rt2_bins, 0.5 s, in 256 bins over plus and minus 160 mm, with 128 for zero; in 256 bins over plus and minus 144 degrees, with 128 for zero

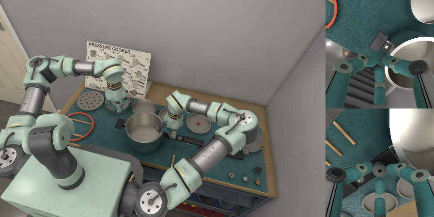R 443 -212 133, 1 1 -100, 92 38 1, 25, tips 0 -21 147, 15 12 147, -18 11 147. L 444 62 226, 0 0 -100, 89 -46 -1, 13, tips 0 15 147, 12 -7 146, -12 -7 146. Base. Camera -120 -245 976, 64 10 -76, 24 -97 7

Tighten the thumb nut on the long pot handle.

0 128 128 128 128 128 128 228 128 132 126 123 124 126 133 125 125 128 128 128 128 128 128 232 128 128 128 128 128 128 128 128 128 128 128 128
